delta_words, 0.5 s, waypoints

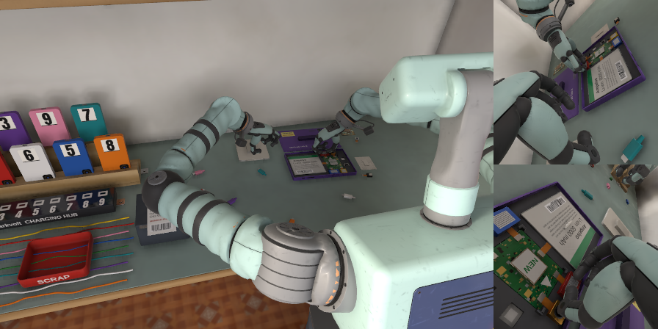R 261 676 886, 0 100 0, -99 0 -15, 3, tips 14 28 89, 15 51 90, 5 37 63. L 66 612 816, 16 98 8, -87 18 -46, 19, tips 14 -17 90, 14 -62 91, 6 -37 62. Base. Camera 683, 1 63 77, 100 -1 0

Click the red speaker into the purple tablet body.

R right 1 up 13 away 1 cw 1 open 17t500489504i498508503m500500500 L left 1 down 1 away 2 close 1t500500500i500500500m500500500 B500500500
